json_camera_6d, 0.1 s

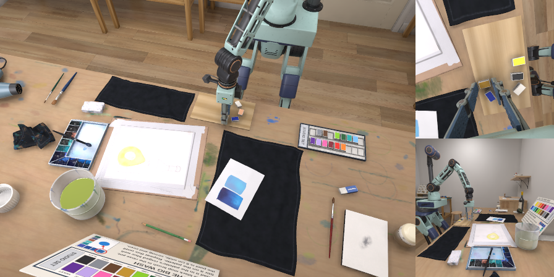R 72 -93 1132, 2 55 84, 22 -82 53, 38. Base. Camera 936, -2 -55 -84
{"arm": {"position": [0.072, -0.093, 1.132], "rotation": [-0.976, -0.171, 0.139, 0.219, -0.819, 0.530], "gripper": 0.038}, "base": [0.000, 0.000, 0.000]}

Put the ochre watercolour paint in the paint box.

{"arm": {"position": [0.072, -0.091, 1.135], "rotation": [-0.975, -0.171, 0.139, 0.219, -0.818, 0.531], "gripper": 0.038}, "base": [0.000, 0.000, 0.000]}
